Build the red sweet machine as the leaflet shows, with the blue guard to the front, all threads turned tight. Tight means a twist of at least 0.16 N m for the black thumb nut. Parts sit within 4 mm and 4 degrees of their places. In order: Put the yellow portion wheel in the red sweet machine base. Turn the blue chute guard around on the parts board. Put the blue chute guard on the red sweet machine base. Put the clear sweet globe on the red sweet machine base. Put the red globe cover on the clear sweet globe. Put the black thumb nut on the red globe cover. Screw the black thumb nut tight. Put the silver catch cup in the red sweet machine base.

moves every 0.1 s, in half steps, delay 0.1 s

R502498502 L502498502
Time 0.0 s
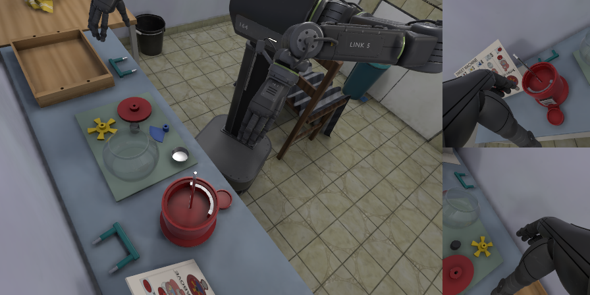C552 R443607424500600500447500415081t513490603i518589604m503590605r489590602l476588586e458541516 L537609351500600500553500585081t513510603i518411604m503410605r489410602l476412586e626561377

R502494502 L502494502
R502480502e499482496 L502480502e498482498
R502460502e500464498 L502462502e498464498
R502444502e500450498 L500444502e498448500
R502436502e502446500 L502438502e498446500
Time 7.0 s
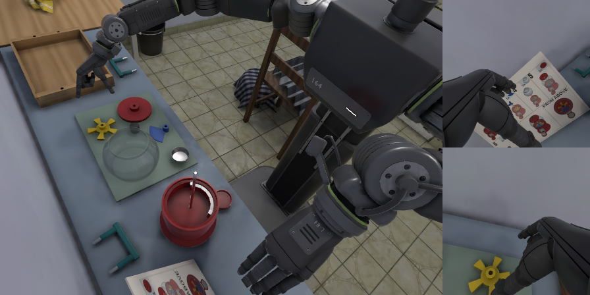C552 R426648401515591461406501466060t513489603i513588604m505537563r492534555l482533550e506590461 L534594276500600500581500559081t513510603i518411604m503410605r489410602l476412586e626546267

R500498490
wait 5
R504496499
hold
hold
hold
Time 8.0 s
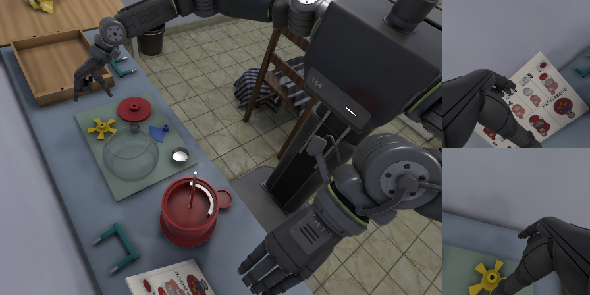C552 R426648399514591462407500464060t513489603i513588604m505537563r492534555l482533550e505590458 L534594276500600500581500559081t513510603i518411604m503410605r489410602l476412586e626546267

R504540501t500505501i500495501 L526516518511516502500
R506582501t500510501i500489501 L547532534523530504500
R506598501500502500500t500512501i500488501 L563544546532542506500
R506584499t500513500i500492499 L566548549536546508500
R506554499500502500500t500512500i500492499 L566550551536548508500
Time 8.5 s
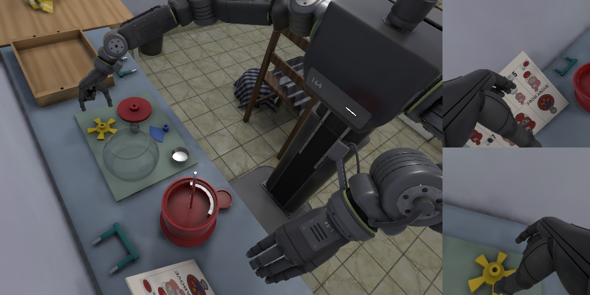C552 R426661399515591462407500464043t513500605i513575606m505537563r492534555l482533550e505595455 L541599282499599512590495544081t513510603i518411604m503410605r489410602l476412586e633551265

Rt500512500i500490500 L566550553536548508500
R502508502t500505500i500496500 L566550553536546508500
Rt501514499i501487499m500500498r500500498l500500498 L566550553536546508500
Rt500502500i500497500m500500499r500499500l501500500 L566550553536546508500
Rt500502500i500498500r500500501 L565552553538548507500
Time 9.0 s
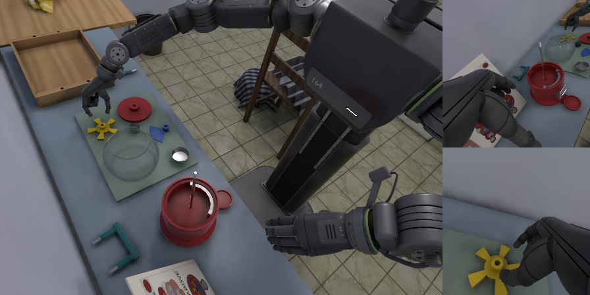C552 R426666399515591462406500465020t513517604i513562605m505537562r492534554l482533549e505599452 L554610294503593537599494509081t513510603i518411604m503410605r489410602l476412586e649564263

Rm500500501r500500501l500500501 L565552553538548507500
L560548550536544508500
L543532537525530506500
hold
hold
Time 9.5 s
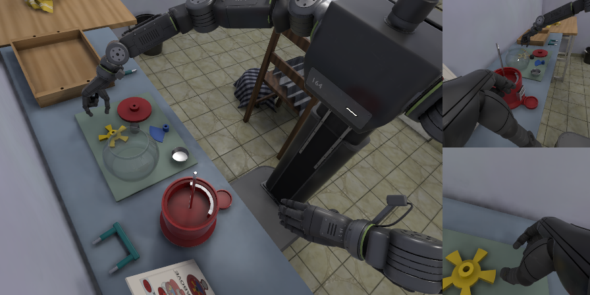C552 R426666399515591462406500465021t513516604i513563605m505537562r492534555l482533550e505599452 L566619304512583555598500479081t513510603i518411604m503410605r489410602l476412586e656572265

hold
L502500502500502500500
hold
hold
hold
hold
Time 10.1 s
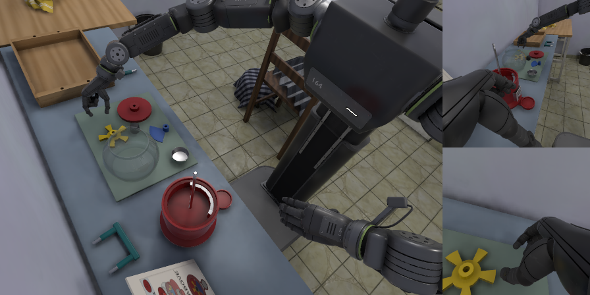C552 R426666399515591462406500465021t513516604i513563605m505537562r492534555l482533550e505599452 L566619305513582556597500477081t513510603i518411604m503410605r489410602l476412586e656573265

hold
L504500501
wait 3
R524502486500502500500
R546506471500504500500
R562512460
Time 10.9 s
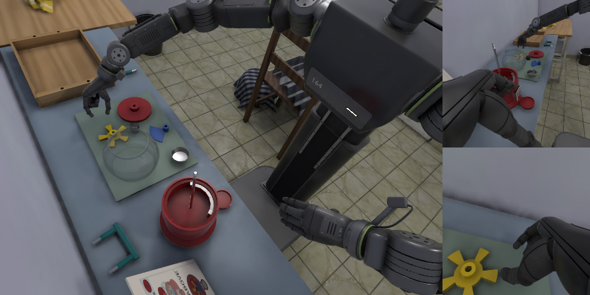C552 R428666397514591462406500466021t513516604i513563605m505537562r492534555l482533550e505599453 L567619305513582556597500477081t513510603i518411604m503410605r489410602l476412586e656573265

R561516456498504500500
R547528459
R532540462e492508479
R517542472e493516473 Le496492499
R509536482
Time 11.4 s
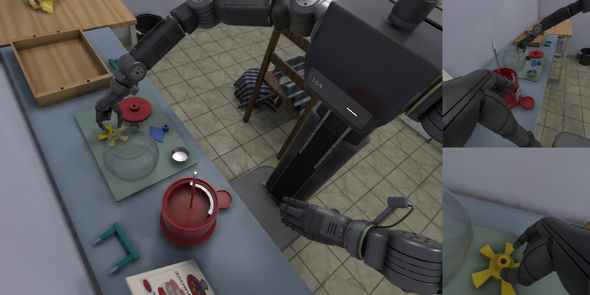C552 R437672389513591461405500468022t513516604i513563605m505537562r492534555l482533550e505597455 L567619305513582556597500477081t513510603i518411604m503410605r489410602l476412586e656573265

R505522495
hold
L504498501
R502500500
hold
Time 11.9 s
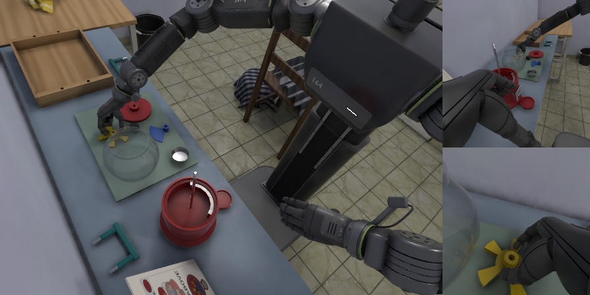C552 R438676388513591461405500468022t513516604i513563605m505537562r492534555l482533550e505599453 L567619305513582556597500477081t513510603i518411604m503410605r489410602l476412586e656572265

hold
Rt500505500i500495500
hold
Rt500505500i500495500
Rt500504500i500495500
Rt500504500i500495500
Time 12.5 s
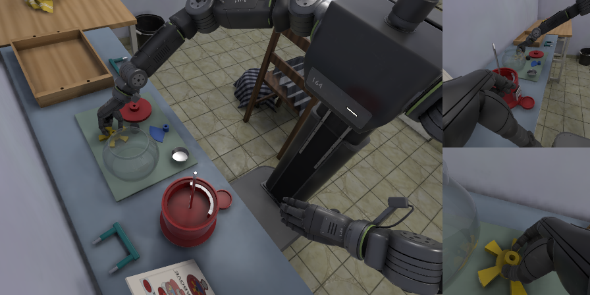C552 R438676387513591461405500468014t513521604i513558605m505537562r492534555l482533550e505599452 L567619305513582556597500477081t513510603i518411604m503410605r489410602l476412586e656572265

Rt500504500i500495500
Rt500504500i500495500
Rt500499500
Rt500505498i501494498
Rt501511497i502489496m500500497r500500498l501500498
Rt501517495i502486495
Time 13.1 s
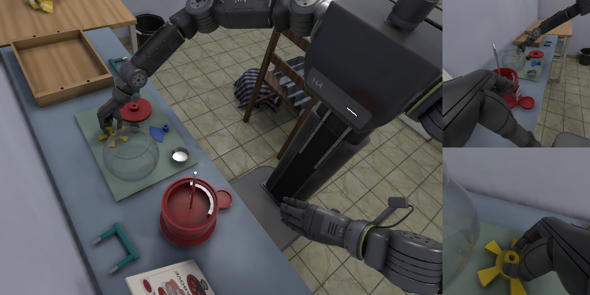C552 R438676387513591461405500468009t513523605i513553606m505537562r492534555l482533550e505599452 L567619305513582556597500477081t513510603i518411604m503410605r489410602l476412586e656572265

Rt501516495r500500497
R504482501m500500497l501500498
R507454505i502486495r500500498
R523430516m500500497r500500498l500500498
R549420534500498500500
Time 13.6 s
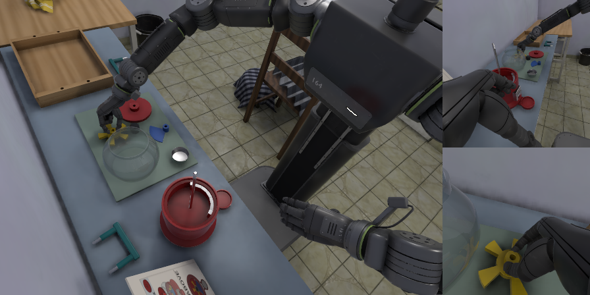C552 R438672388513591461405500468007t513525604i513552605m505537558r492534552l483533547e505597454 L567619305513582556597500477081t513510603i518411604m503410605r489410602l476412586e656572265

R574418550m500500497r500500498l500500498
R588416559
R590412547500496500500m500500498r500500498l500501498
R585406523
R576398492500496498500m500501498r500501498
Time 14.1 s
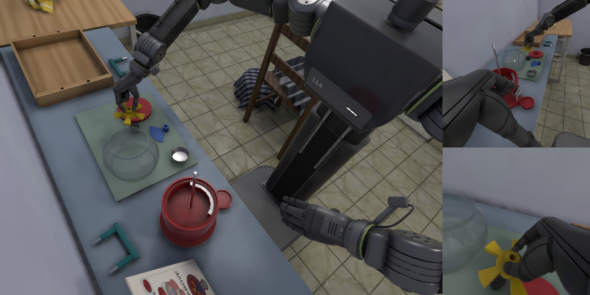C552 R453655398513591461406499467007t513525604i513552605m506537554r492534549l482534544e513584472 L567619305513582556597500477081t513510603i518411604m503410605r489410602l476412586e656572265

R567390468500496498500
R562384452500496498500
R559380445500496498500
R559380445500496498500r499501499l500501499
R559380445500496498500
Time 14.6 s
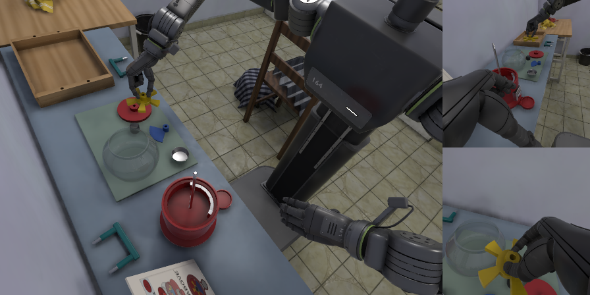C552 R466631390514591462406500465008t513525604i513552605m506538552r492534548l482534544e519577480 L567619305513582556597500477081t513510603i518411604m503410605r489410602l476412586e656572265

R559380445500494498500
R557380443
R557380443
R557380443500496500500
R557380445500496500500e459486453 Le498500502
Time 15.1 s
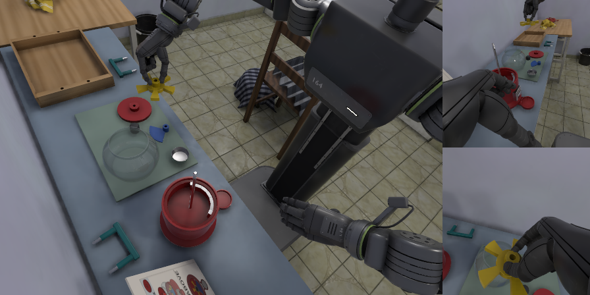C552 R478606378515591462407500463008t513525604i513552605m506538552r491535547l482535543e516575477 L567619305513582556597500477081t513510603i518411604m503410605r489410602l476412586e656572265

R559380445500496500500e455480441
R559380445500496500500e451472434
R559382445500496500500e455454431
R557384445500496500500e461438430
R557388445500496500500e473414432
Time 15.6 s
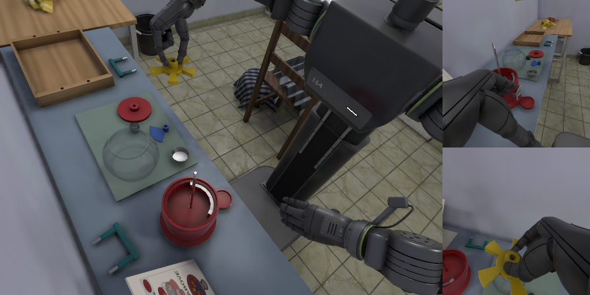C552 R490581366516591462408500461008t513525604i513552605m506538552r491535547l482535543e507570465 L567619305513582556597500477081t513510603i518411604m503410605r489410602l476412586e656572265

R552406442e482412436
R547438437500496500500e491416441
R538482430e494432444
R529528422e496442444
R519566415498498500500e494456444
